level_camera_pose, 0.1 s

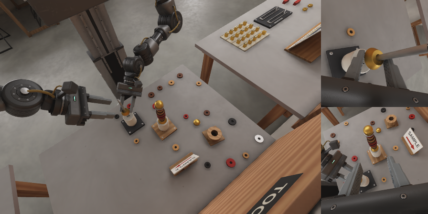R -214 407 253, 66 71 25, 35 0 -94, 47. L -232 608 365, -27 62 -74, -87 -48 -9, 37. Base. Camera 756, -9 85 52, 99 11 0
R446602313566571525535500406047 L442652341473562426413452491037 B500500500

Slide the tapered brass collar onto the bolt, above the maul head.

L442657342473562426413452491001
